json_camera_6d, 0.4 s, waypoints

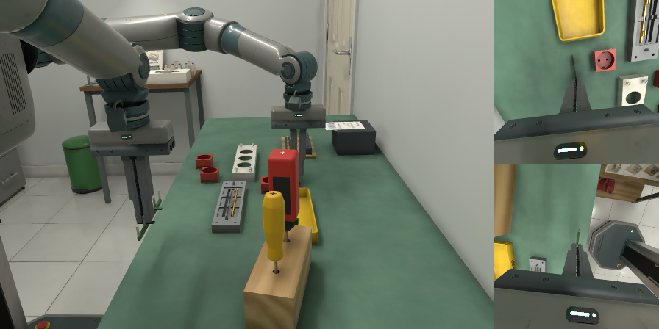R -183 88 730, 5 93 37, -100 2 7, 4. L 130 15 1050, 5 93 37, -100 2 7, 4. Base. Camera 443, -4 -93 -37
{"right": {"position": [-0.183, 0.088, 0.730], "rotation": [-0.060, 0.374, -0.926, -0.997, 0.022, 0.074], "gripper": 0.004}, "left": {"position": [0.130, 0.015, 1.050], "rotation": [-0.054, 0.375, -0.926, -0.997, 0.023, 0.067], "gripper": 0.004}, "base": [0.000, 0.000, 0.000]}

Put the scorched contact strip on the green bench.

{"right": {"position": [-0.183, 0.087, 0.730], "rotation": [-0.060, 0.372, -0.926, -0.997, 0.022, 0.074], "gripper": 0.000}, "left": {"position": [0.130, 0.021, 1.053], "rotation": [-0.054, 0.375, -0.925, -0.998, 0.021, 0.067], "gripper": 0.022}, "base": [0.000, 0.000, 0.000]}
